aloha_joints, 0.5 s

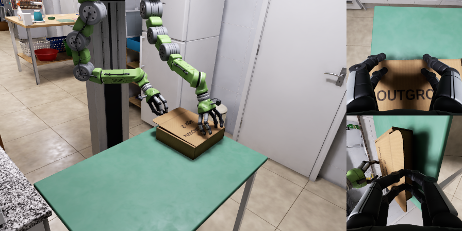R joints -41 -31 23 104 122 66 34, 459 -45 88, 82 0 -58, -58 0 -82, 0, tips 18 -4 146, 18 4 146, -18 5 146, -18 -3 145. L joints -19 38 21 28 8 -68 131, 747 13 97, 51 0 -86, 0 -100 0, 79, tips 19 48 147, 18 -48 147, -18 -48 147, -18 49 147. Torso joints 828. Base. Camera 1304 -947 747, -57 67 -48, 73 68 7
[-0.327, 0.666, 0.363, 0.484, 0.132, -1.182, 2.278, 0.63, 0.019, 0.048, 0.147, 0.018, -0.048, 0.147, -0.018, -0.048, 0.147, -0.018, 0.049, 0.147, -0.722, -0.546, 0.407, 1.809, 2.121, 1.160, 0.592, 0.00, 0.018, -0.004, 0.146, 0.018, 0.004, 0.146, -0.018, 0.005, 0.146, -0.018, -0.003, 0.145, 0.828, 0.000, 0.000, 0.000]

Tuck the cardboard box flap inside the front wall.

[-0.330, 0.686, 0.341, 0.469, 0.122, -1.167, 2.280, 0.63, 0.019, 0.048, 0.147, 0.018, -0.048, 0.147, -0.018, -0.046, 0.147, -0.018, 0.047, 0.146, -0.731, -0.564, 0.427, 1.829, 2.136, 1.214, 0.555, 0.03, 0.018, -0.011, 0.147, 0.018, 0.011, 0.147, -0.018, 0.011, 0.147, -0.018, -0.012, 0.146, 0.828, 0.000, 0.000, 0.000]
